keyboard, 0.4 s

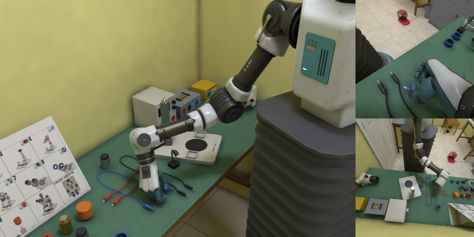R -73 845 903, 43 89 17, -17 27 -95, 6, tips 18 32 106, 18 63 108, 6 43 75, -10 40 66, -21 39 60. Base. Camera 1570, -2 51 86, 100 4 0

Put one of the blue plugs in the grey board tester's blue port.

> d3 f1 w16 i2 z2 thumb 0 -1 0
